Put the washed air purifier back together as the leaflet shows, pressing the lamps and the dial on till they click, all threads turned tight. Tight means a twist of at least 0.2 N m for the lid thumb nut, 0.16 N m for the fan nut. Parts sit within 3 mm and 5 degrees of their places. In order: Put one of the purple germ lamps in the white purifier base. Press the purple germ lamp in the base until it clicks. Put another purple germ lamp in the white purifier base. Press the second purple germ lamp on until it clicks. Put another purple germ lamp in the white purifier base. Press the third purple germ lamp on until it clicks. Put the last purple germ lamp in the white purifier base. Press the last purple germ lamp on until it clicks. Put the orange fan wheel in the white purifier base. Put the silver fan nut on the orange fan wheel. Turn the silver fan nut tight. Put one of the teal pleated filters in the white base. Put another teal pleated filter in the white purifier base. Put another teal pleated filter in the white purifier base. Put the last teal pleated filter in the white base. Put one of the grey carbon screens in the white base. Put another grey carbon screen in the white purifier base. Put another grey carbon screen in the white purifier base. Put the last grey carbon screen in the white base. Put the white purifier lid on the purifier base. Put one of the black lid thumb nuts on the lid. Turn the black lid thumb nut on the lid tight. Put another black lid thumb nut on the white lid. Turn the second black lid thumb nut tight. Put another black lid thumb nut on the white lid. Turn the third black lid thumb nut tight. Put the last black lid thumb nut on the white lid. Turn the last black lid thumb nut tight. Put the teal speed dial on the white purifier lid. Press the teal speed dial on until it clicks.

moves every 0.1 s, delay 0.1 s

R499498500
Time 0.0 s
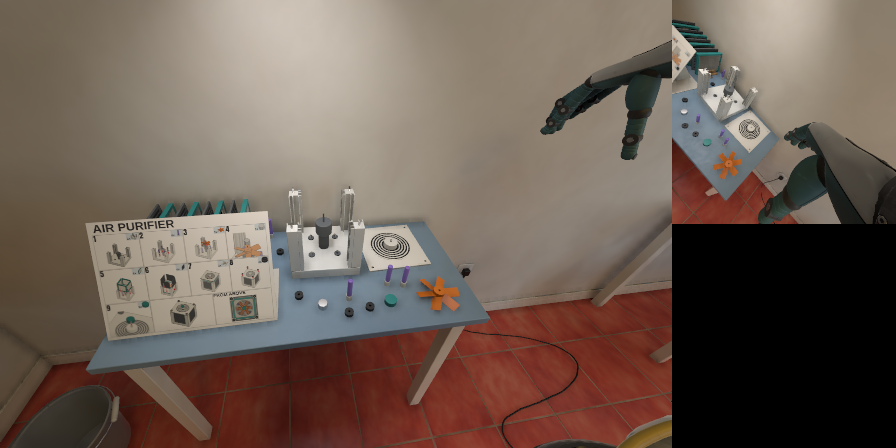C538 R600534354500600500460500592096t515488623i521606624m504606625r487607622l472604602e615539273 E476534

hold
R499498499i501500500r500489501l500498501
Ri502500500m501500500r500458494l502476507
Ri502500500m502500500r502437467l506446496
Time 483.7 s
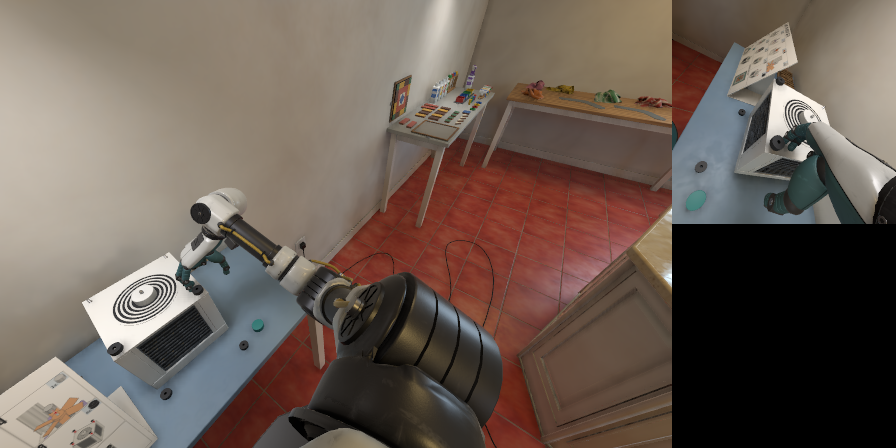C542 R415642355500600500414500449073t515504624i524595625m506591625r490540566l479539560e494616323 E436542

R519498493i501492500
R516499483i502494500
R513499478
R509498479i501502500
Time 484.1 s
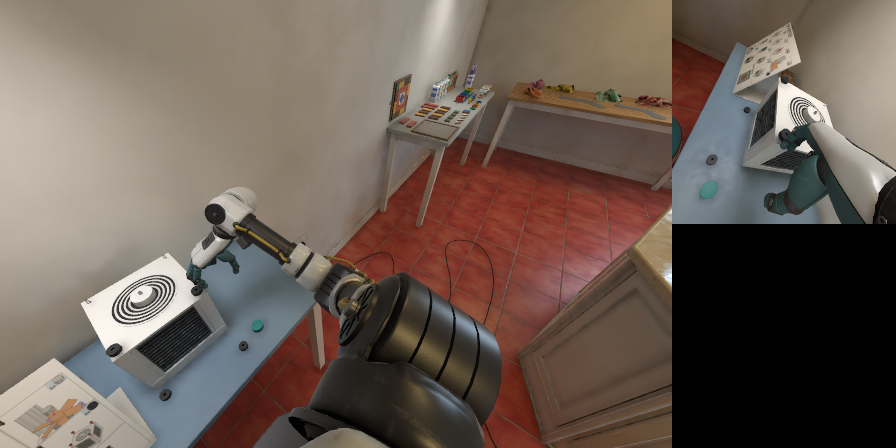C542 R421642353500600500414500450068t515504624i523585625m506589625r490540566l479539560e503616324 E436542

R500500478i501503500
R491501480i500504500m502506500
R484501487m502509501
R481501496m501511501
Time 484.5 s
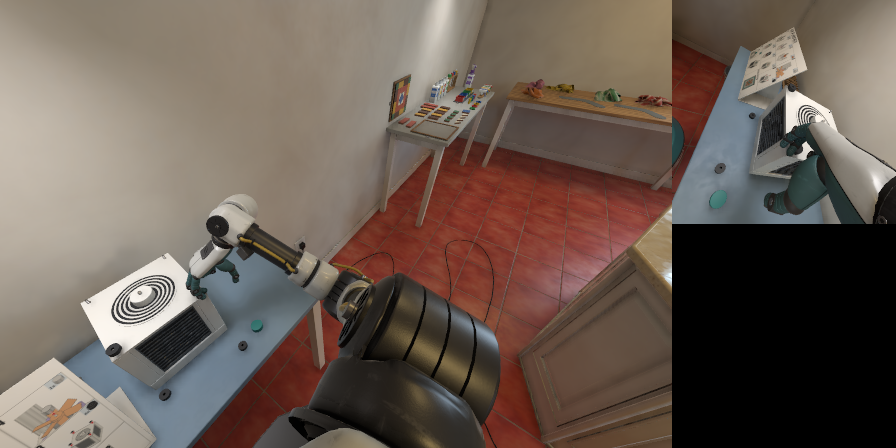C542 R422642346499600500414500450065t515504624i524588625m507582624r490540566l479539560e505619322 E436542

R482500507m500510501
R485499515m498506500
R488499518
R492498516m498498500
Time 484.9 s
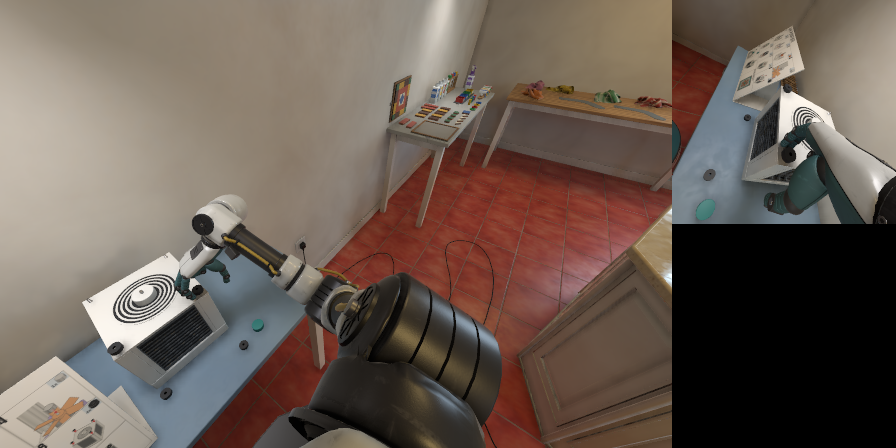C542 R416642348500600500414500449072t515505624i523589625m508594626r490540566l479539560e497619320 E436542

R500498515i500497501m499496500
R508498513i499495501m500495500
R514498509i500495501
R518499503i500492501
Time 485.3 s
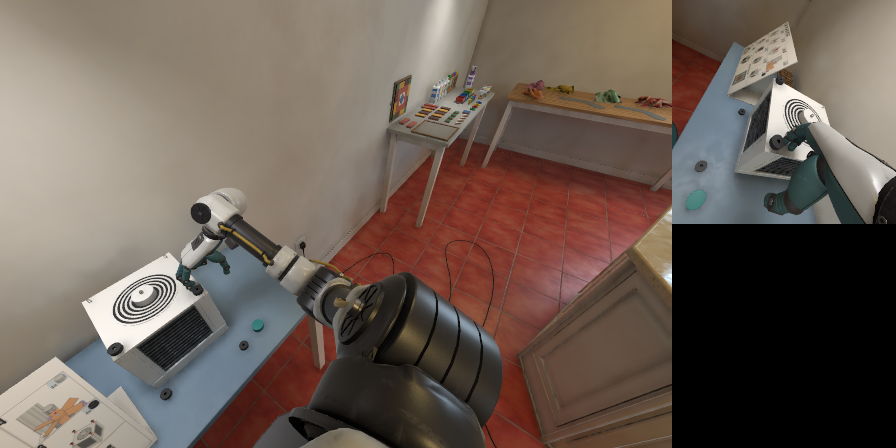C542 R415642355500600500414500449073t515504624i524594625m506591625r490540566l479539560e495616323 E436542

R519499493i501491501
R516499482i502494500
R512498477
R509498479i501503500
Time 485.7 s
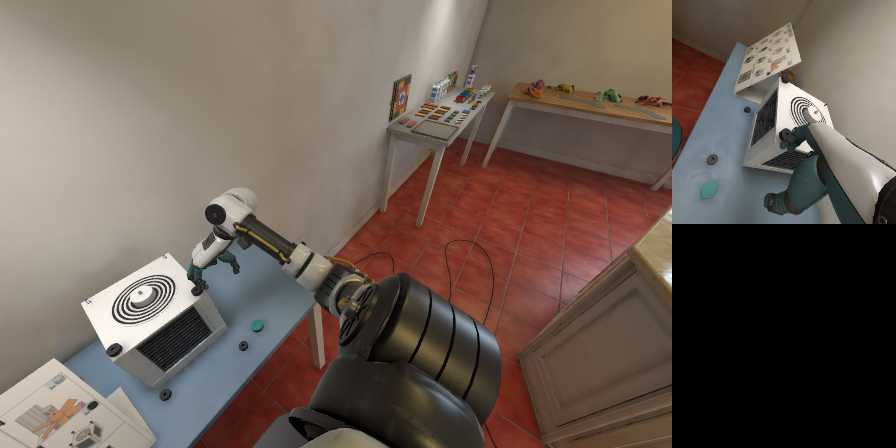C542 R421642353500600500414500450067t515504624i523585626m506589625r490540566l479539560e503616324 E436542

R501500479i500504500m502504500
R491501481m502507501
R484501486m502509501
R480501495i500501500m501512501
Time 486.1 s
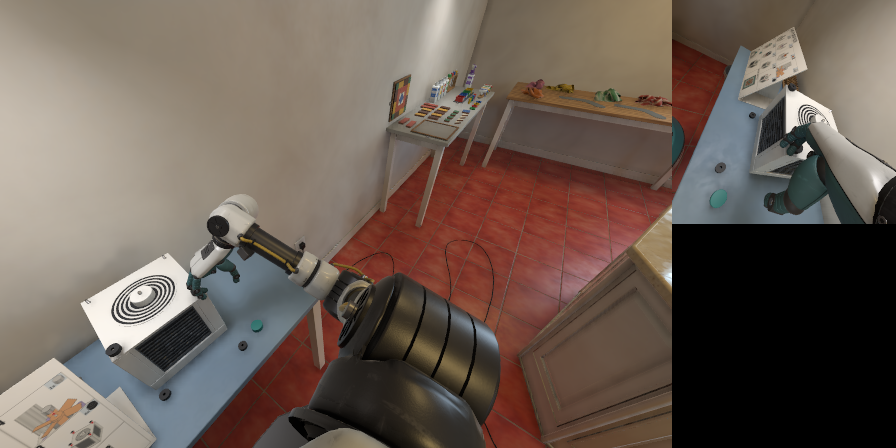C542 R422642346499600500414500450065t515504624i524588626m507581624r490540566l479539560e505619322 E436542

R481500507m500510500
R485499515m498506500
R489499517m498501500
R492498515m498498500
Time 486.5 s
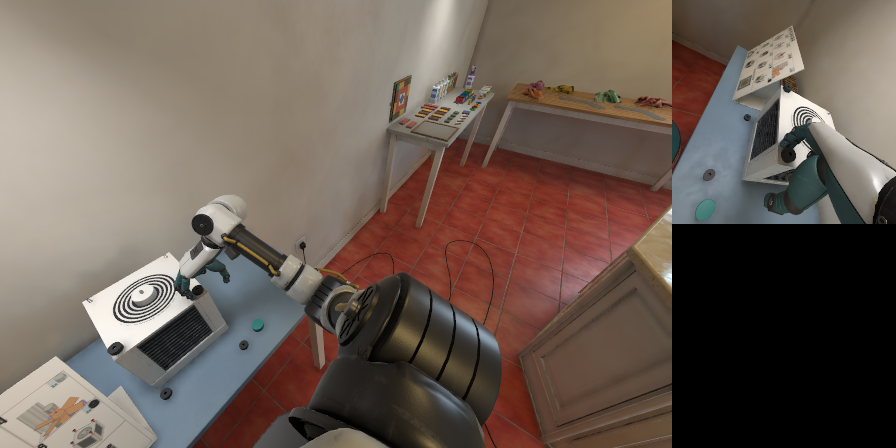C542 R416643348500600500414500449072t515505624i524589626m508594625r490540566l479539560e497619320 E436542

R499498515i499497500m499495500
R507498514i499495500m500495500
R515498509
R519498503i500493500
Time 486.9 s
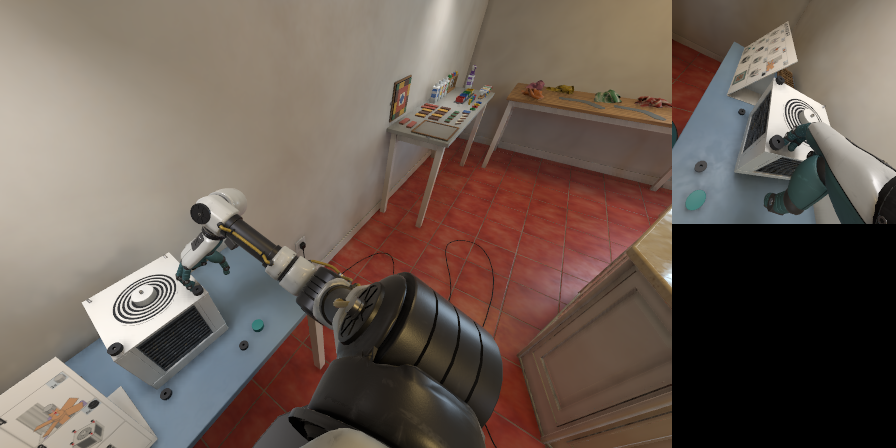C542 R415643355500600500414500449072t515504624i523593625m506590625r490540566l479539560e494616323 E436542

R519498492i501493501
R516499482i502495501
R512499478
R508499479i501501500
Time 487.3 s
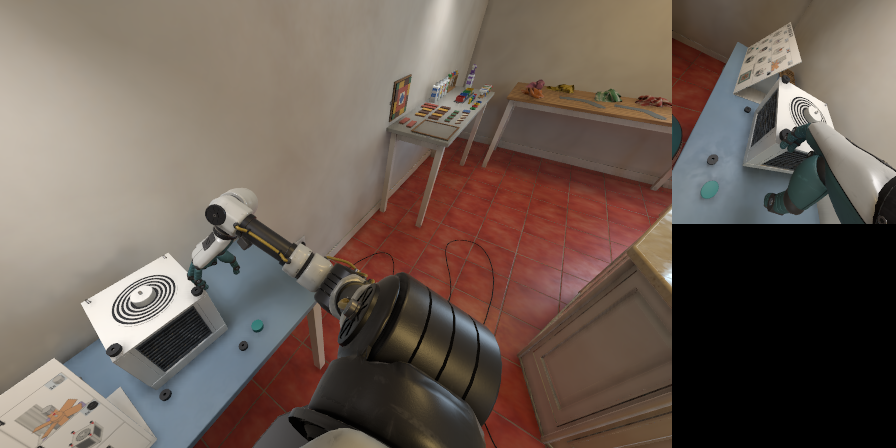C542 R421643353500600500414500450068t515504624i523585626m506589625r490540566l479539560e503616324 E436542

R500500478i500503499m502504500
R491500480m502507500
R484501487i500503500m502510501
R480501496m501512501
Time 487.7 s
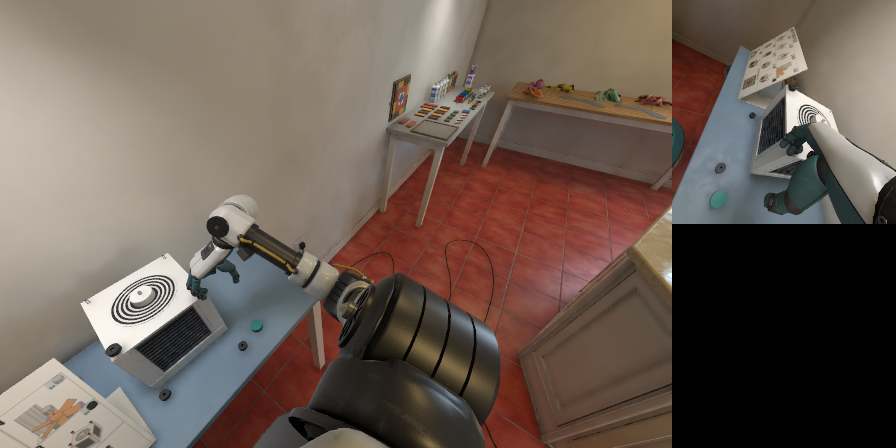C542 R422642346499600500414500450065t515504624i524587625m507581624r490540566l479539560e505619321 E436542

R479500505m500510501
R481499511m498507500
R490499508m498500500
Rm499496500
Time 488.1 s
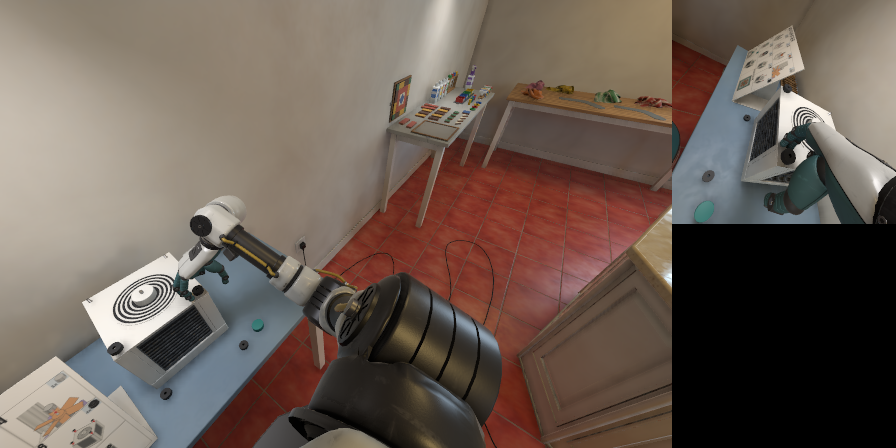C542 R415643347500600500414500449072t515505624i524589626m507594625r490540566l479539560e496619319 E436542

Rm500495500
R501497497
hold
hold
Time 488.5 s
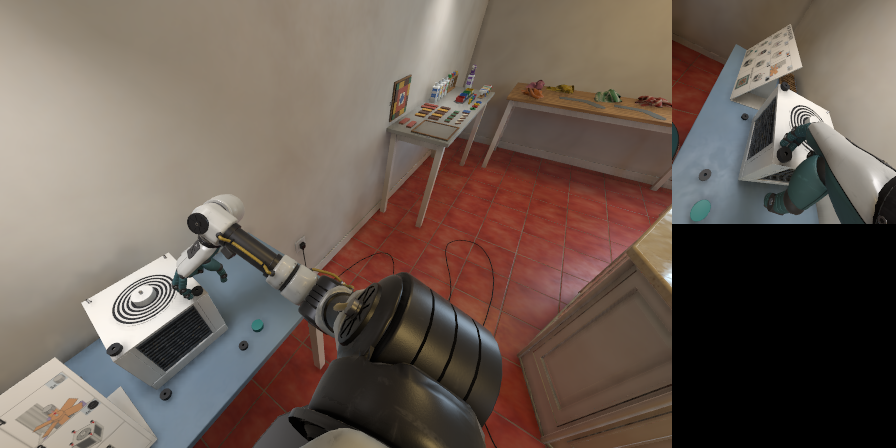C542 R414643348500600500414500449070t515504624i524589626m507590625r490540566l479539560e495619319 E436542

R497499499500496500500t500505500i500496500m500495500
R495499498500491500500
R495498497500489500500t500505500i500496500m500495500
R496498497500489500500t500504500i500496500m500495500
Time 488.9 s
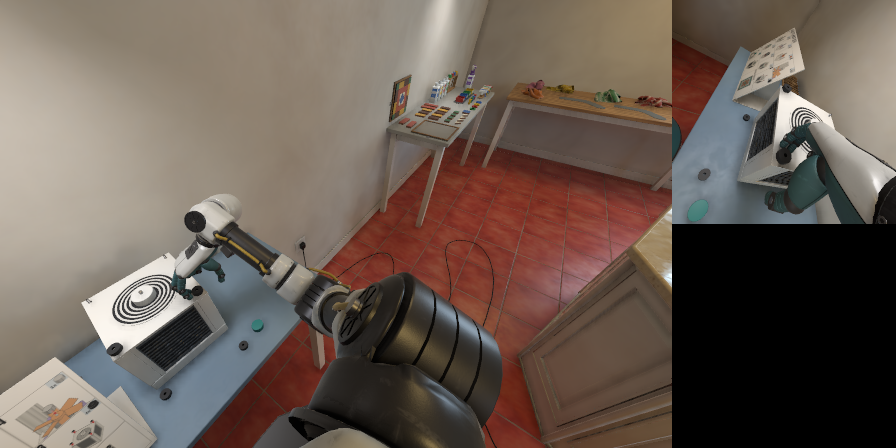C542 R413643348500600500417500444063t515508624i524586626m507586625r490540566l479539560e492618319 E436542

R497498497500490500500t500504500i500495500m500495500
R497498497500490500500t500504500i500495500m500495500
R497498497500489500500t500504500i500495500m500495500
R497498496500489500500t500504500i500495500m500495500
